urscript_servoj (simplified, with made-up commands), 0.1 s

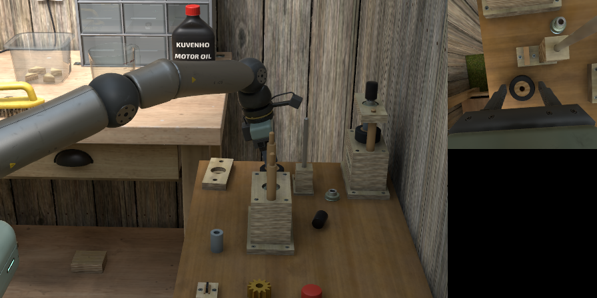R joints -38 74 19 30 -30 69 -128, 632 499 33, 24 0 -97, -2 -100 0, 68. Torso joints 466. Camera 578 -954 748, -4 91 -42, 100 4 -1
servoj([-0.6664, 1.2855, 0.3346, 0.5202, -0.5240, 1.2042, -2.2294])
rq_move(98)
set_torso([0.466])

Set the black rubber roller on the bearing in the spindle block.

servoj([-0.6655, 1.2866, 0.3336, 0.5272, -0.5248, 1.1952, -2.2267])
